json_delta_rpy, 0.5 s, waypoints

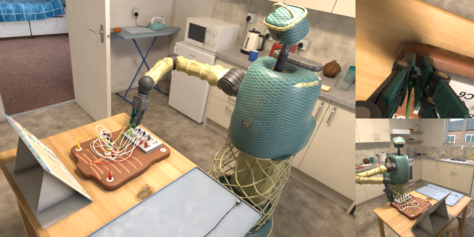R 552 -477 64, 29 3 -96, -11 99 0, 11. Base. Camera 1241 535 846, -61 -60 -51, -75 65 12

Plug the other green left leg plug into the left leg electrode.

{"arm": {"position": {"x": 0.1, "y": -0.5, "z": -1.4}, "rotation": {"roll": 0.2, "pitch": 0.8, "yaw": 0.0}, "grip": 0.23}, "base": {"forward": -0.1, "left": 0.1, "turn_left": 0.0}}
